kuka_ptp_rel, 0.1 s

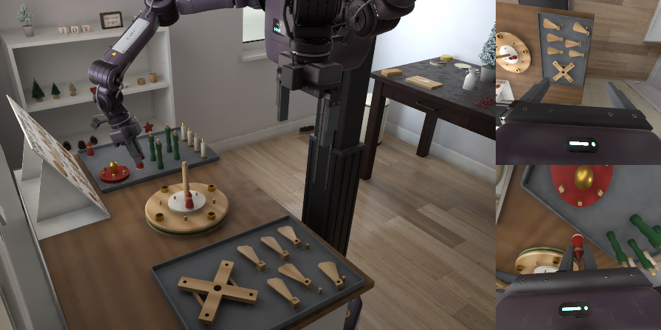R joints 80 31 -119 59 -63 28 -19, 505 -245 91, -26 22 -94, -66 -75 1, 17. L joints -8 133 7 111 -69 38 124, 415 398 433, 0 0 -100, 0 100 0, 110. Torso joints 888. Base. Camera 884 911 747, -49 -71 -50, -83 56 2

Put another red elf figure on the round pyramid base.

R: PTP_REL {A1 -0.02, A2 -1.77, A3 1.34, A4 0.46, A5 -0.51, A6 -0.84, A7 2.34}
R: GRIP(0.0)
